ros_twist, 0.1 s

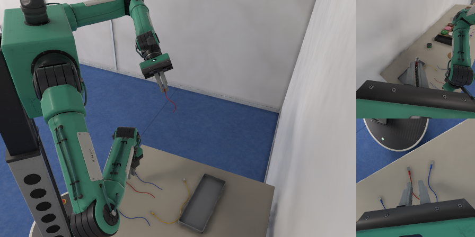R 256 -263 52, 0 0 -100, 89 45 0, 15. L 414 -231 415, -1 -89 -46, -93 18 -33, 4. Camera 95 -1058 988, 32 71 -63, 92 -39 3

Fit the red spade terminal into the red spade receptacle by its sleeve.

right_twist: {linear: {x: -0.049, y: 0.007, z: -0.080}, angular: {x: 0.00, y: 0.00, z: 0.00}}
right_gripper: {position: 0.015}
left_twist: {linear: {x: 0.000, y: 0.000, z: 0.000}, angular: {x: 0.00, y: 0.00, z: 0.00}}
left_gripper: {position: 0.000}
